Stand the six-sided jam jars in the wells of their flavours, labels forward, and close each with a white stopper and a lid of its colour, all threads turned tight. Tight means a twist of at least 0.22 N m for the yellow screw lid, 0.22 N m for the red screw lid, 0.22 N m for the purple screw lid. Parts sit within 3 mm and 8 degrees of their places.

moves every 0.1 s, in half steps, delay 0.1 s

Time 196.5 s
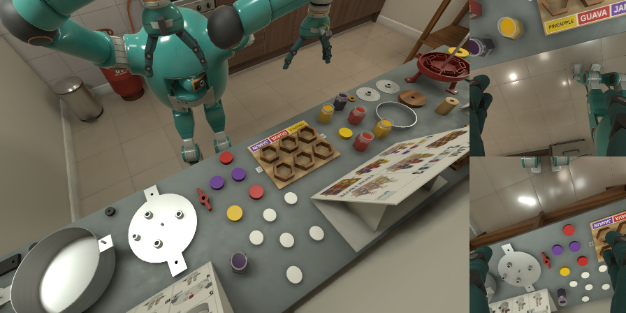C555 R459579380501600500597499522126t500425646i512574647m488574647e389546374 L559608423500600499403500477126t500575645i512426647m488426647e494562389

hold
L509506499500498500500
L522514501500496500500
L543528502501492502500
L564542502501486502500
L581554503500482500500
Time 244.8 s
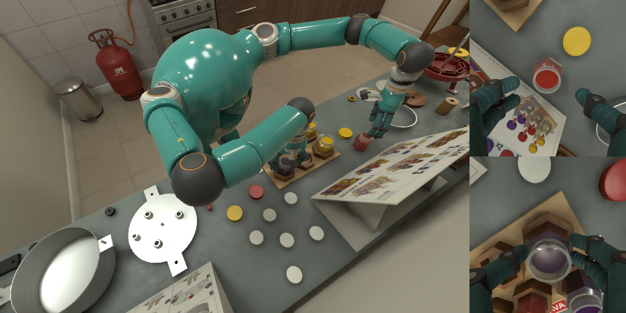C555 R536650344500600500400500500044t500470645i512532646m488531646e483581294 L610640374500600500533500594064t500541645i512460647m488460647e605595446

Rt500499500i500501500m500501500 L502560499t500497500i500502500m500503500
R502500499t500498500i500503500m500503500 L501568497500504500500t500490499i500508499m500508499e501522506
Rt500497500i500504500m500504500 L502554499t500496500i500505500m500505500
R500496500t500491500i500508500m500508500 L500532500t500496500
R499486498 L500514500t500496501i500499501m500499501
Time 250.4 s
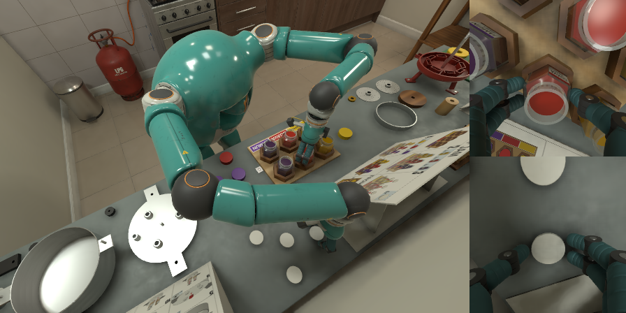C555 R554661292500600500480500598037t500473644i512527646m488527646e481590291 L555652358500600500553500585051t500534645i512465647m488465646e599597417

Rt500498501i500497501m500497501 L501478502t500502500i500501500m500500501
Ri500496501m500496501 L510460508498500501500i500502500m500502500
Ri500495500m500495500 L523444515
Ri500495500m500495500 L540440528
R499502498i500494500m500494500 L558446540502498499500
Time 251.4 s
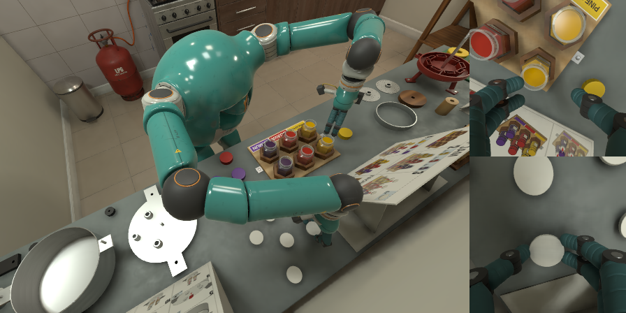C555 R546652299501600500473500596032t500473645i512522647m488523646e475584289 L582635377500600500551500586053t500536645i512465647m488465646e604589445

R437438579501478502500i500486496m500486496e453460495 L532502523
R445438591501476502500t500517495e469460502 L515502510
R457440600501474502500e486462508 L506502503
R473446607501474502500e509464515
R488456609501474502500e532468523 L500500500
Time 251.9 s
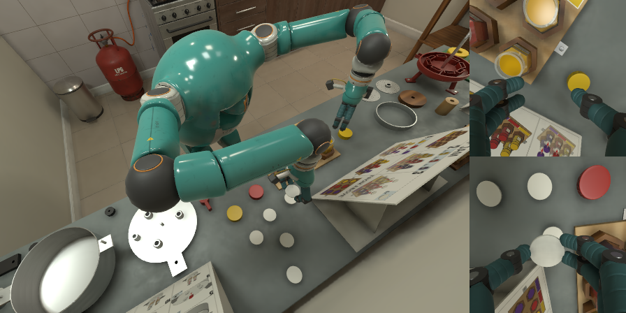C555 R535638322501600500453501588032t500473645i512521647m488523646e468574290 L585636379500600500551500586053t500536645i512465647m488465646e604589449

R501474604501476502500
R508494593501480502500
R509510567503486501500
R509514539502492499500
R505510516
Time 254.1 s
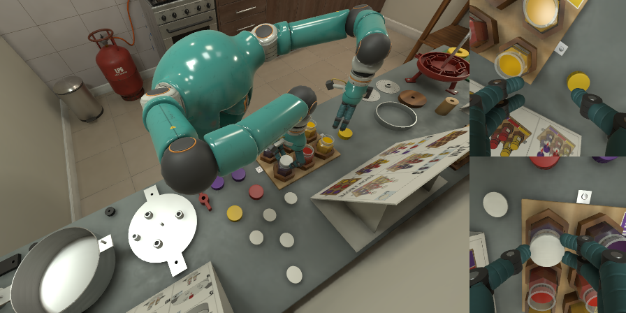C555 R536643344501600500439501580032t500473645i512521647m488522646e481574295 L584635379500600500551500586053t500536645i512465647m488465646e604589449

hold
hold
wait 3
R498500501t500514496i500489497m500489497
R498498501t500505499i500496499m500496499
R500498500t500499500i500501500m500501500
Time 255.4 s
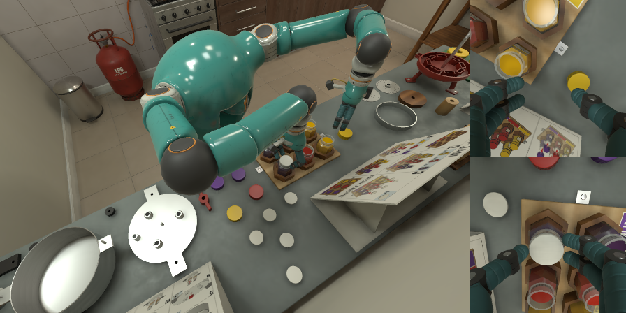C555 R536641344500600500440500580043t500467645i512527647m488528647e480573295 L585635379500600500551500586053t500536645i512465647m488465646e604589449

R490468471500524500500t500497500 L487498487500502500500
R482462450500540500500 L474498471500504500500
R471468424498558501500e433484481 L454498446500506500500
R465480405498574501500e421488480 L437500425500508500500
R461492395498584501500e418500479 L425504412500510500500
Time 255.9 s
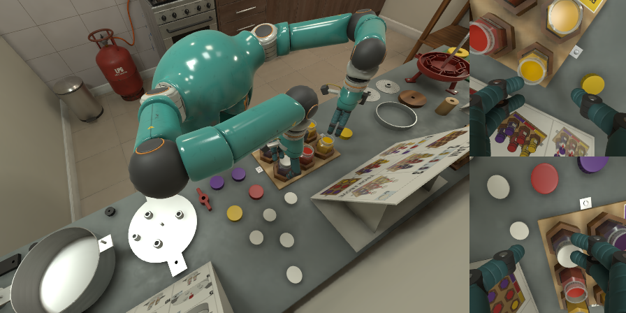C555 R530633328500600500481500598053t500464645i512534647m488534647e465570291 L575635368500600500555500584053t500536645i512465647m488465646e603589435

R459502392498588501500e419508481 L418508404500512500500
R458508390498588501500e424512485 L417512403500512500500
R458508390498588501500e429510491 L418516404500512500500
R457508393498590501500e436512494 L419526406498512501500
R457506393497590499500e447512497 L422534407498512501500
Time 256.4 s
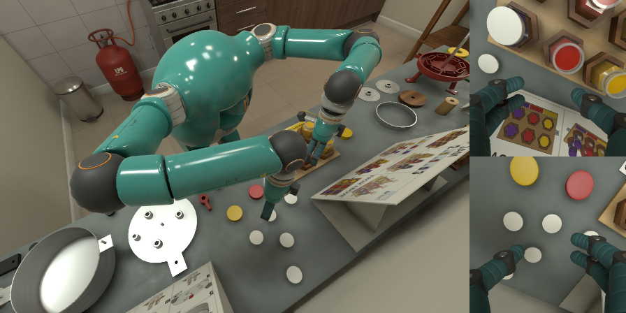C555 R518635298499600501560500580053t500464645i512534647m488534647e445573288 L553639342500600501564500577053t500536645i512465647m488465646e591591404

R459508392498588501500e452512498 L429540414499512498500
R459508392498586501500e462512499 L437540425497510499500
R461508402498580501500e469510499 L454530446498506501500
R466506415497572499500e478510499 L471520466498504501500
R477504437497552499500e488504500 L485510483
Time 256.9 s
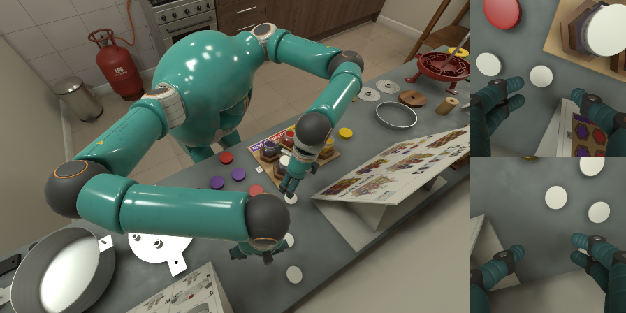C555 R507637269500600501600500509053t500464645i512534647m488534647e436576287 L538648324500600500570500572053t500536645i512465647m488465646e576595388

R486504460498532501500
R494500482498516501500
hold
R500500500
hold
L500502500t500497500i500504500m500503500
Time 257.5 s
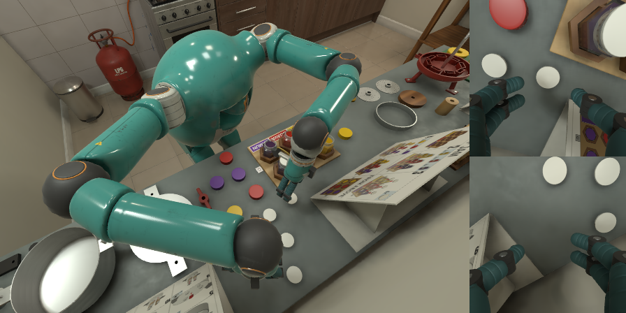C555 R506637266499600500600501498053t500464645i512534647m488534647e435576287 L538649323500600500570500572053t500536645i512465647m488465646e576595387

L502518499t500496500i500503500
L504538500501500497500t500497500i500503500
L506558499t500495499i500504499m500504499
L506570499t500490498i500508498m500508498
L504556500t500496500i500505500m500505500
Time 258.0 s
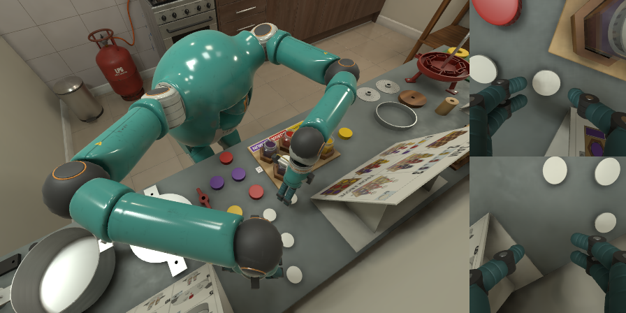C555 R506637266499600500600501499053t500464645i512534647m488534647e435576287 L539660323501600500570499572042t500529644i512471646m488470646e576602387

L500534500t500497501i500504501m500503501
L500514500t500498501i500503501m500502501
L500504500t500502501i500504501m500504501
Li500505500m500505500
Lt500496499i500503499m500503499
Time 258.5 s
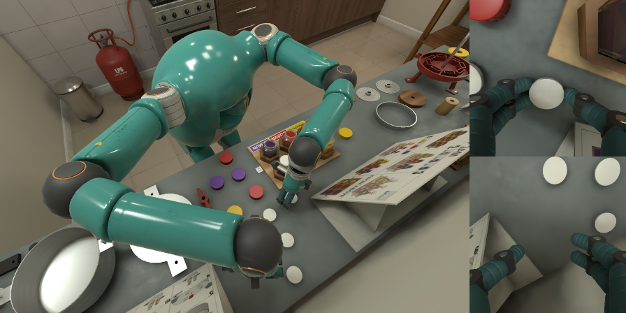C555 R506637266499600500600501499053t500464645i512534647m488534647e435576287 L539664323501600500570500572036t500528646i512475647m488475647e576604387

Lt500487497i500507498m500506498
R503500501 Lt500480494i500510497m500509497
R510502508 L501490502i500511497m500511497
R519508517499498498500 L505476504t500482494i500513496m500513496
R534514531501494497500 L514456512500496500500
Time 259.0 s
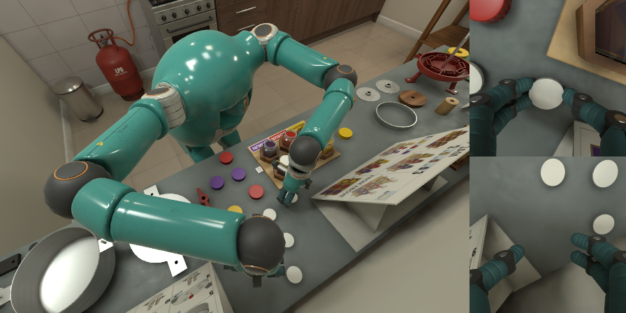C555 R509638268500600500600500500053t500464645i512534647m488534647e436576287 L540661324501600500569499572032t500525645i512476647m488475646e577603388

R549518543502492499500 L525442522500494500500e522464522
R566522556500490500500 L542434536501490502500e536458537
R574526563500490500500 L557434550501486502500
R568526560500490500500 L571446560500482500500
R557520550500492500500e556498504 L578450565498480501500
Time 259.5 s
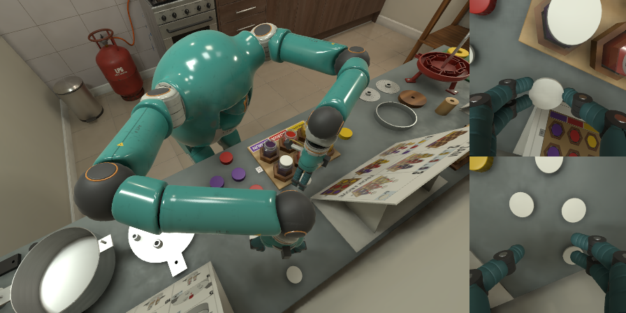C555 R525644282500600500600500508053t500464645i512534647m488534647e451576286 L553646335501600500561500579032t500525645i512476646m488475646e588594399

R542514536500494500500e541494506 L583460569501480502500
R527508521499496498500 L584464571502480499500
R512504512 L584470571502480499500
L586476570500480500500e535486586
R500500500 L587486572501480502500e531490591
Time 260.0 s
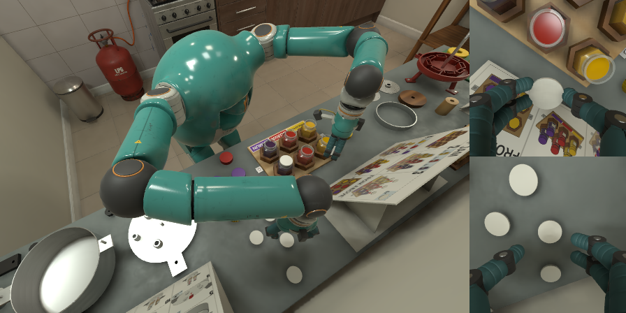C555 R531646287500600499599500511053t500464645i512534647m488534647e458576287 L578636356500600500543500590032t500525645i512476646m488475646e600590423

L588496574500478500500e524498588
L589510573500478500500e520506588
L587520569500480500500e513506585
L580522564502482499500
L569522557502484499500
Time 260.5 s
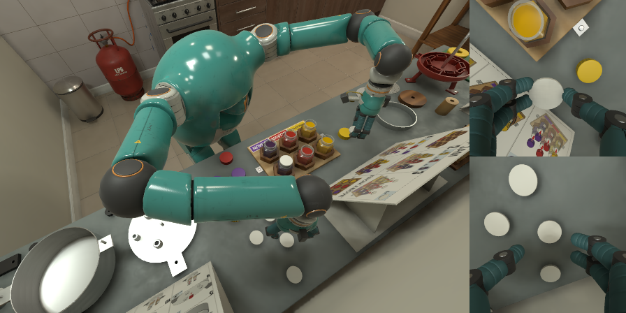C555 R531646287500600500599500511053t500464645i512534647m488534647e457576287 L598639373500600500527500596032t500525645i512476646m488475646e605591446

L551516539500488500500
L533510525500492500500
L514506512502496499500
L505502504
hold
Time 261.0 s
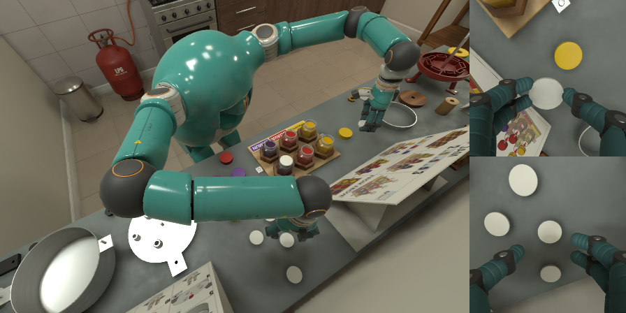C555 R531646287500600500599500511053t500464645i512534647m488534647e457576287 L606642380500600500521499598032t500525645i512476646m488475646e605592453

hold
R501518502503500501500t500503500i500497500m500497500
R503538501t500504499i500496499
R503560501t500503500i500497500
R501568502t500505499i500496499m500496499
R499554503t500502501i500497500m500497500
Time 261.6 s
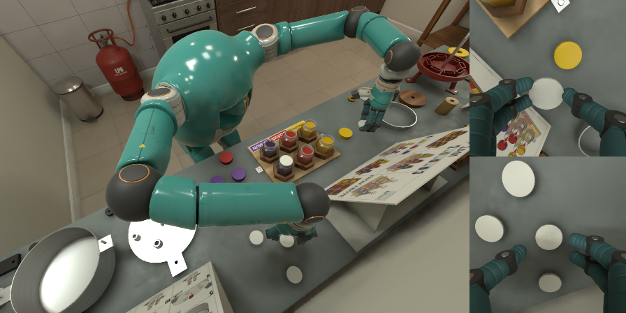C555 R531657288500600501599500511046t500468645i512531647m488531647e460581286 L606642380501600501521499598032t500525645i512476646m488475646e605592453

R501532502t500504501i500495500m500495500
R500514500t500504501
Rt500505500i500495500m500495500
Rt500505500i500495500m500495500
Rt500505500i500495500
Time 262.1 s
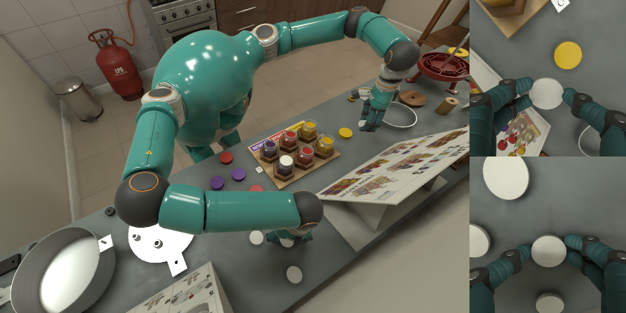C555 R532661288500600501599500511035t500473646i512525647m488527647e460583285 L606642380501600501521499598032t500525645i512476646m488475646e605592453

Rt500502500i500499500m500499500
Rt500508497i500495498m500494498
R500492504501498502500t500515495i500490497m500489497
R502480515500494500500t500518493i500487496m500486496e500484504
R508458537500488500500e502474508
R510444559500482500500i500487496m500485496e509470511
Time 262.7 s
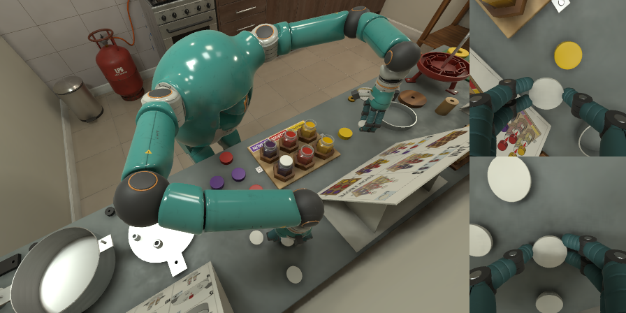C555 R532657292500600501599500516032t500476645i512524646m488527646e460580286 L606642379501600501521499598032t500525645i512476646m488475646e605592453

R512438583500474500500e515466514
R515436600500470500500
R516436606500468500500
R516440609501466502500
R517444611501466502500e545464529
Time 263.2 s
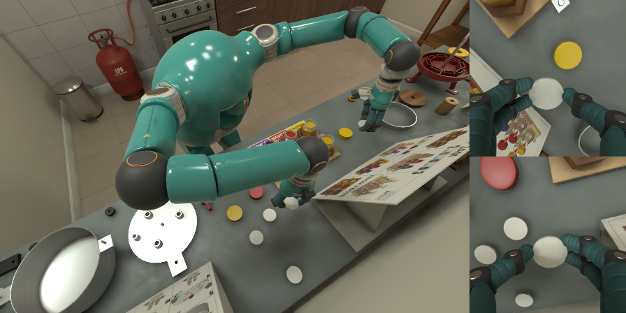C555 R535641315500600500592500540032t500476645i512523646m488527646e467571291 L606642380501600501521499598032t500525645i512476646m488475646e605592453

R518452613502466499500e551464535
R517466615502464499500e557472538
R517480620501462502500e567480542
R518492624501462502500e575486549
R519500623502462499500e575492553
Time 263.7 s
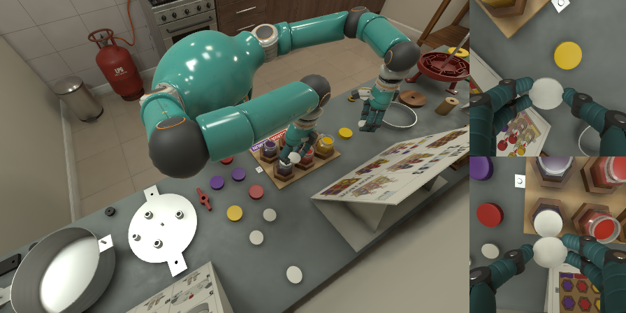C555 R540632347499600500573501568032t500476645i512523646m488527646e485564303 L606642380501600501521499598032t500525645i512476646m488475646e605592453

R518510613502466499500e569496554
R515516596502470499500
R510516568502480499500
R506516541502488499500
R502510520502494499500
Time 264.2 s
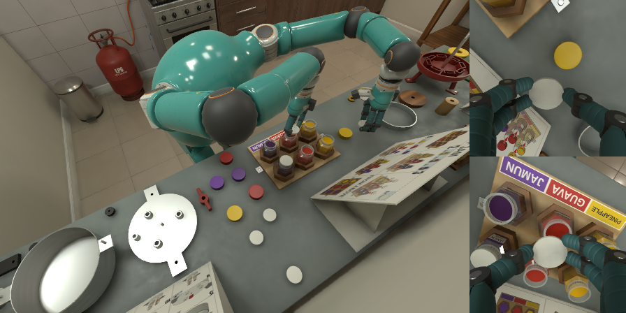C555 R544635372500600500553500585032t500476645i512523646m488527646e499564315 L606642380501600501521499598032t500525645i512476646m488475646e605592453

hold
hold
hold
R499502498
R498506497
R498510497
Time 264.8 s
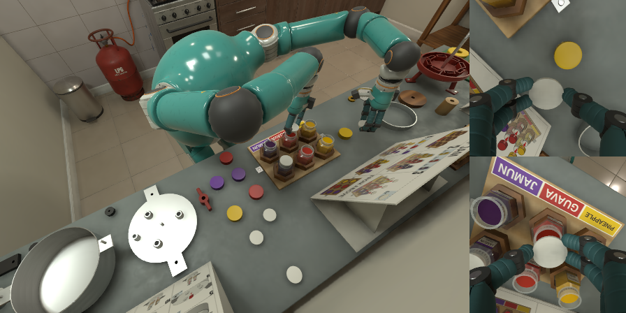C555 R544636374500600501551499586032t500476645i512523646m488527646e500565315 L606642380501600501521499598032t500525645i512476646m488475646e605592453

R499510498
R500510500
R500510500
R500512500
R500512500
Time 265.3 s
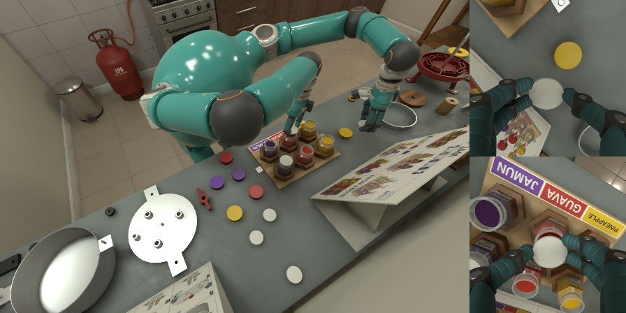C555 R544639373500600501551500586032t500476645i512523646m488527646e500566314 L606642380501600501521499598032t500525645i512476646m488475646e605592453

R500510500
R500510500
R500510500
R500510500
R500512500
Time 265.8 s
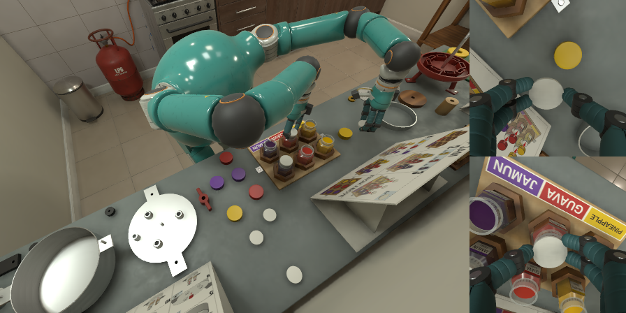C555 R544642373500600501551499586032t500476645i512524646m488527646e501568314 L606642380501600501521499598032t500525645i512476646m488475646e605592453

R500512500
R500498500
hold
hold
hold
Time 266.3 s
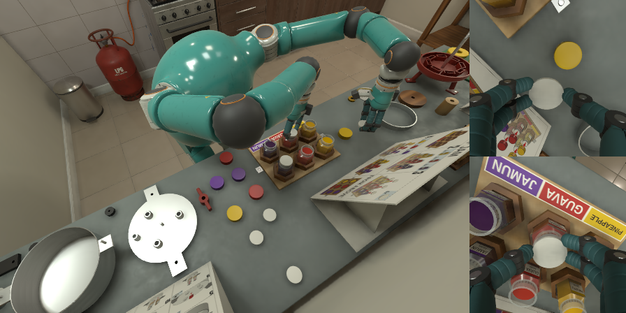C555 R544642373500600501551499586032t500476645i512523646m488526646e501568314 L606642380501600501521499598032t500525645i512476646m488475646e605592453

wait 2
Rt500510498i500493499m500491498
R499498498t500502500i500499500m500498500
Rt500499500i500501500m500501500
Rt500498500i500502500m500503500
R500500500t500497500i500503500m500503500
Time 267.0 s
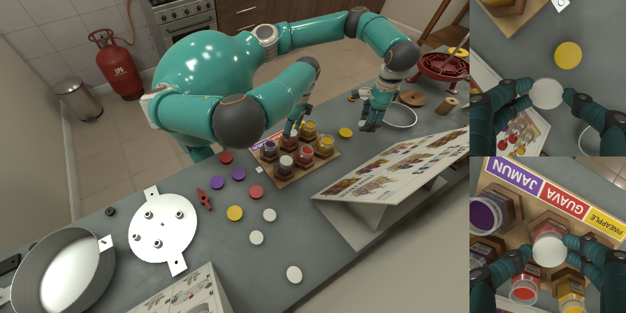C555 R544642373500600501551499586035t500474645i512525646m488528647e501568314 L606642380501600501521499598032t500525645i512476646m488475646e605592453

R500498500t500493500i500507500m500506500
R500488496t500492500i500509500m500507500
R499478487498502501500t500493500i500507500m500504500 L497500499500498500500
R496466465498508501500 L488496495498490501500
R493460441500514500500 L473490490498480501500
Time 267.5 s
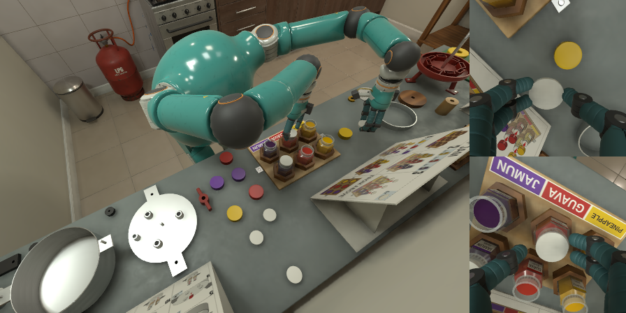C555 R543639371499600500552500585051t500466645i512533646m488535647e498566312 L606642379500600500519499598032t500525645i512476646m488475646e605592453

R489468414500520500500t500499500e438486453 L450482483498464501500
R484480391500524500500 L429478479499446503500
R483490380500526500500 L412480473498432504500
R483500377498526501500 L405484468498426504500
R483506377498528501500e429514458 L411496471498432504500e497486451
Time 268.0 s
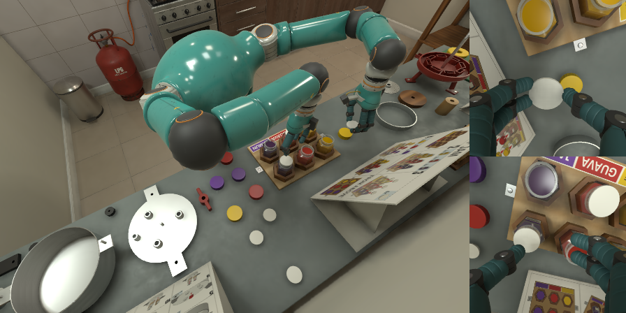C555 R540632344500600501569500573052t500465645i512534646m488535647e479567298 L588637374500600500473500596032t500525645i512476646m488475646e604589444

R483510377498528501500e433514465 L426508477499442503500e495488456
R482516378498526501500e439520468 L449512484499458503500
R482524378498526501500e444522473 L469512491499474503500
R483526380497526499500e453520479 L485508495
R483528380497526499500 L496504498
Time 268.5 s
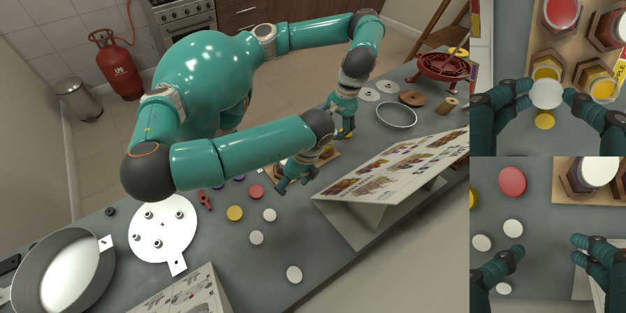C555 R534637308500600500586500551052t500465645i512534646m488535647e463572290 L573639369500600500437500578032t500525645i512476646m488475646e603588436

R482528378500526500500
R483528380500526500500
R483526389497526499500
R486524401497522499500e491516493
R490518427498516501500e499506498
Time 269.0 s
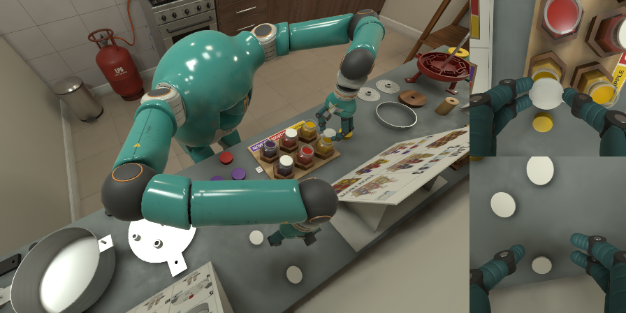C555 R530644279500600500595500531052t500465645i512534646m488535647e457579286 L573639369500600500437500578032t500525645i512476646m488475646e603588437

R493510453500510500500
R497504479
R499502494498502501500
hold
hold
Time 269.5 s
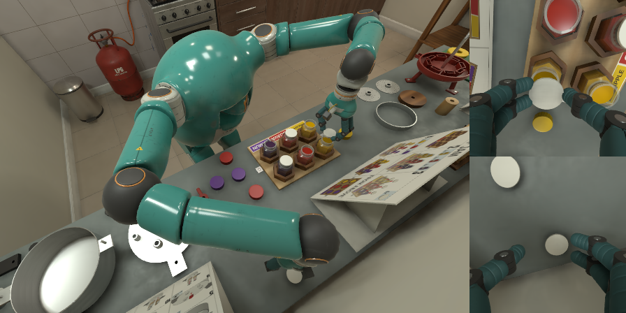C555 R529646270499600500597501524052t500465645i512534646m488535647e457580286 L573639369500600500437500578032t500525645i512476646m488475646e603588437

hold
L500504500
L499508498
L499512498
L500512500
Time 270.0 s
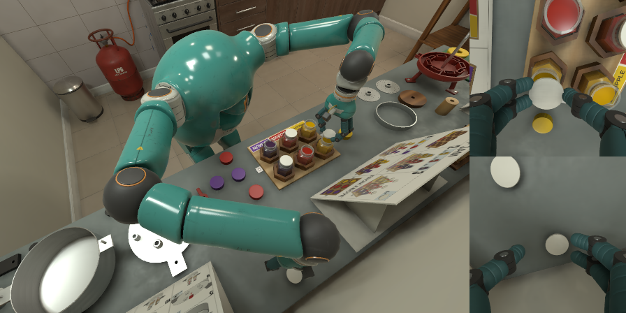C555 R529646270499600500597501524052t500465645i512534646m488535647e457580286 L573641369500600500437500578032t500525645i512476646m488475646e603589436

L500510500
L500510500
L500512500
L500512500
L502512499
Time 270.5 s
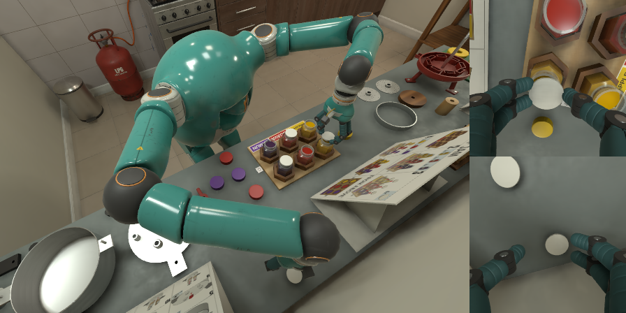C555 R529646270499600500597501524052t500465645i512534646m488535647e457580286 L573644369500600500437500578032t500525645i512476646m488475646e603590436

L500512500
L500512500
L500510500
L500500500
hold
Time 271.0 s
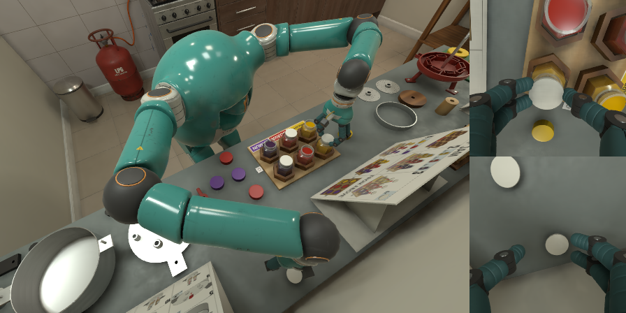C555 R529646270499600500597501524052t500465645i512534646m488535647e457580286 L573645369500600500437500578032t500525645i512476646m488475646e604591436

hold
hold
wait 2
R504502495t500503500i500497500m500497500 L499498503t500486496i500511497m500510498
R510506489t500504500 Lt500495498i500504499m500504499
R516510484t500503500 Lt500501500i500499500m500499500
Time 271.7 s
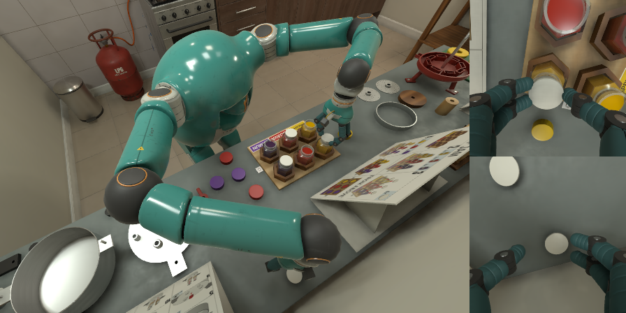C555 R530647269499600500597501524049t500467645i512532646m488533647e458580286 L573645369500600500437500578032t500525645i512476646m488475647e604591436

R519514482501500497500t500506499i500496499m500495499 Lt500502500i500498500m500498500
R516522484t500500501i500499500m500499500 L500498500t500503500i500497500m500497500
R510530489t500499500 L500496500t500504500i500497500m500497500
R504534495i500501501 L505488501t500508500i500492500m500492500
R502536499 L514480504t500507500m500494500
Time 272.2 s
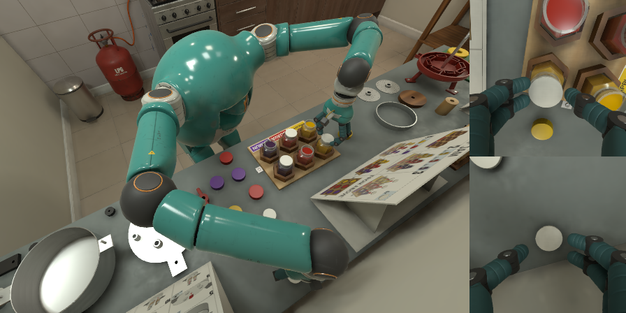C555 R533653265500600500597500524046t500468645i512531646m488531647e462584286 L574644369500600500437500578042t500530645i512471647m488470647e603590437

R501536502 L536472506499502498500
R500536500t500504500i500496500m500496500 L563472509499506498500
R500528500t500505500i500495500m500495500 L593486515502510499500i500499500
R500520500i500495500m500495500 L611502518502512499500
Rt500505500i500495500m500495500 L616510520502512499500
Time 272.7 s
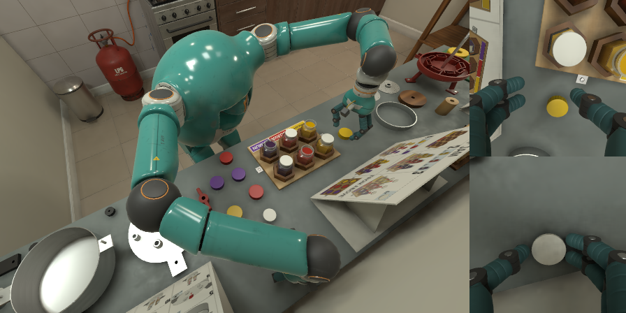C555 R534661266501600500597499524038t500472645i512527647m488526647e463588285 L596640372500600500444500583052t500535645i512466646m488466647e604590445

Rt500505500i500495500m500495500 L606514519502510499500
Rt500499500i500495500m500499500 L577514513499508498500
Ri500498500m500500499 L549510508499506498500
Rt500507498i500495499m500495499 L523502503
R498502501t500516496i500492498m500490498 L507500500
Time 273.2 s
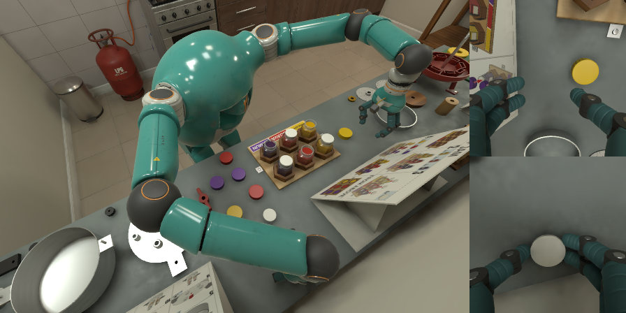C555 R534661266501600500597499524036t500472645i512524647m488526646e463588285 L611642375499600500448500586052t500535645i512466646m488466647e605592449

R500494504t500520493i500488496m500486496e504490502
R503482512499498503500t500518494i500487496m500486496
R508462530498496501500i500486496m500485496
R512448548500494500500
R517438569500492500500
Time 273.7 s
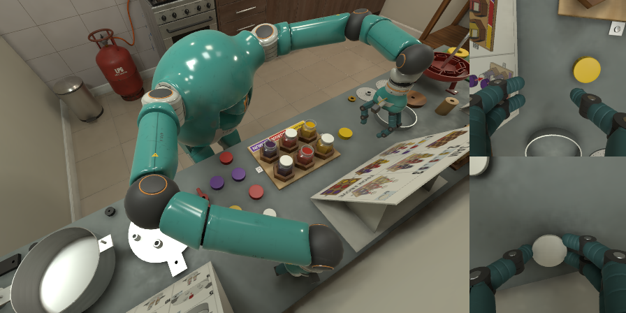C555 R535654272500600500596500527032t500475645i512524647m488525647e463584286 L611642375500600500448500586052t500535645i512466646m488466647e605592449

R521436587500490500500e510462513
R524436595500488500500e516460516
R523440598501488502500e520462518
R525448601503488501500
R524460604503488501500
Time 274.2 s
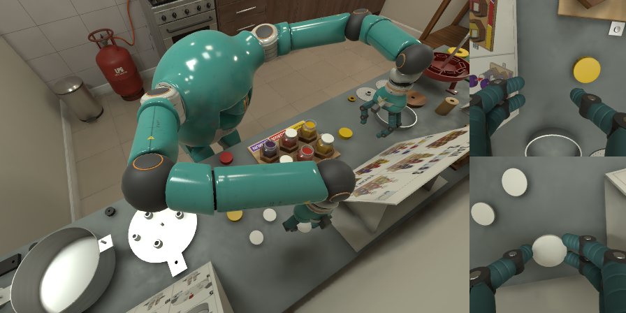C555 R541638298500600500593500537032t500475645i512524647m488525647e467574290 L611642375500600500448500586052t500535645i512466646m488466647e605592449

R526472608500488500500
R527482612500488500500e546478526
R528488614502486499500e553480531
R528492614502486499500e558484535
R529496615500486500500e564486541
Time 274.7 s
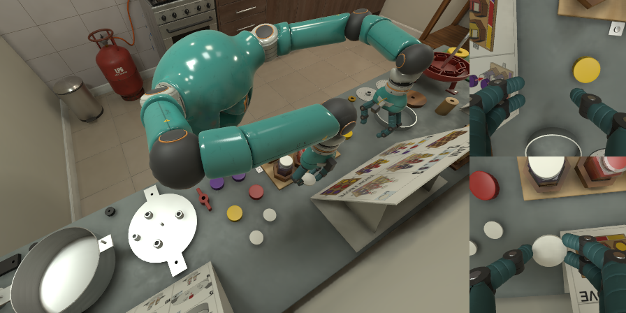C555 R549633331500600500587500549032t500475645i512524647m488525647e481568298 L611642375500600500448500586052t500535645i512466646m488466647e605592449

R529500613500486500500e564488546
R527508600503488501500e559494544
R521514583503492501500
R514516559502494499500
R507514535
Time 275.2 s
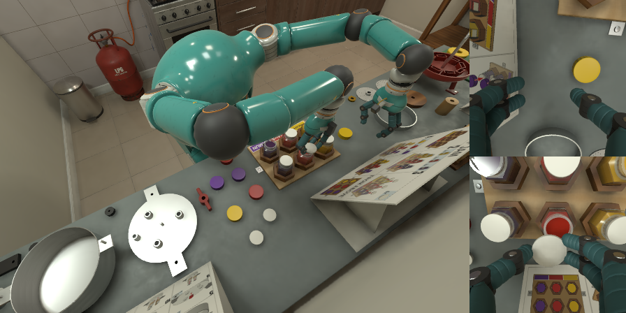C555 R555635353500600500583500556032t500475645i512524647m488525647e496567309 L611642375500600500448500586052t500535645i512466646m488466647e605592449

R502510515500498500500
hold
R502500499
R502500499502500499500
R500500500
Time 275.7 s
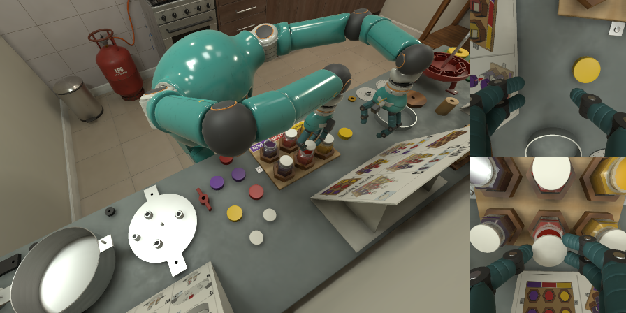C555 R555636355500600500582500557032t500475645i512524647m488525647e497568310 L611642375500600500448500586052t500535645i512466646m488466647e605592449

hold
R500504500
R500508500
R500512500
R500512500
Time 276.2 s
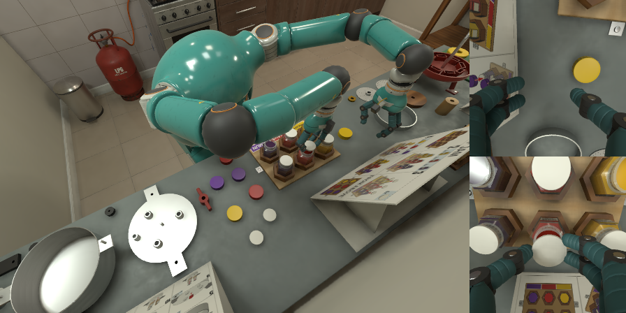C555 R555638355500600500582500557032t500475645i512524647m488525647e497569309 L611642375500600500448500586052t500535645i512466646m488466647e605592449

R500512500
R498510501
R498510501t500516495m500484495
R500512500
R502512499
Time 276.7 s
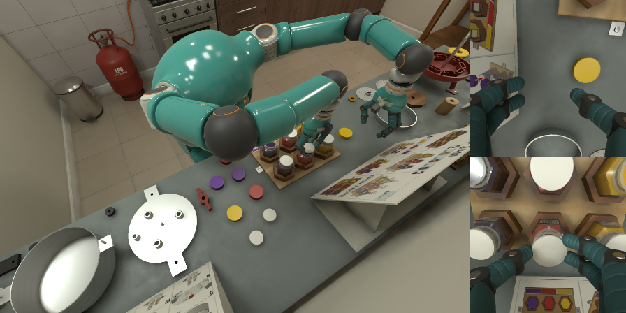C555 R555641355500600500582500557032t500475645i512524647m488525646e498570309 L611642375500600500448500586052t500535645i512466646m488466647e605592449

R500512500
R500512500
R500500500
hold
hold
